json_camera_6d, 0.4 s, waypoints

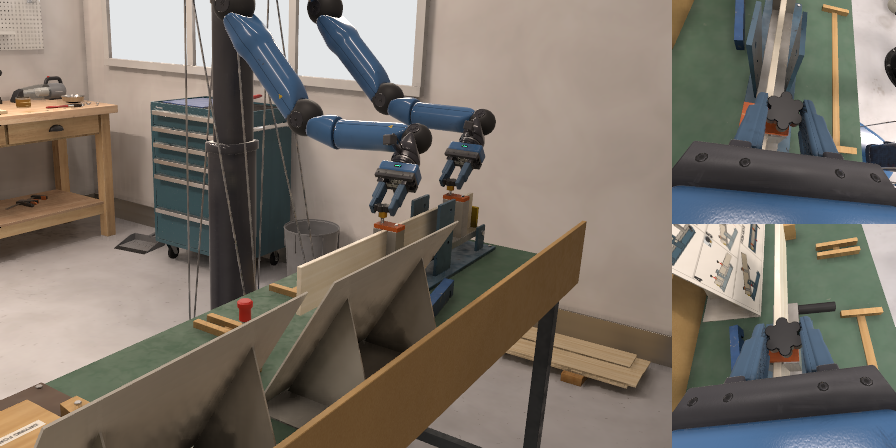R 108 -38 1633, -40 76 -51, -88 -15 46, 37. L 310 -114 1922, -46 78 -43, -82 -19 54, 37. Base. Camera 634, 3 -96 -28
{"right": {"position": [0.108, -0.038, 1.633], "rotation": [-0.269, -0.631, -0.727, -0.876, -0.154, 0.457], "gripper": 0.037}, "left": {"position": [0.310, -0.114, 1.922], "rotation": [-0.341, -0.600, -0.724, -0.819, -0.189, 0.542], "gripper": 0.037}, "base": [0.000, 0.000, 0.000]}

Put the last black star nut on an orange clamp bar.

{"right": {"position": [0.108, -0.034, 1.635], "rotation": [-0.263, -0.647, -0.716, -0.876, -0.151, 0.458], "gripper": 0.027}, "left": {"position": [0.309, -0.109, 1.924], "rotation": [-0.341, -0.600, -0.724, -0.819, -0.189, 0.542], "gripper": 0.027}, "base": [0.000, 0.000, 0.000]}
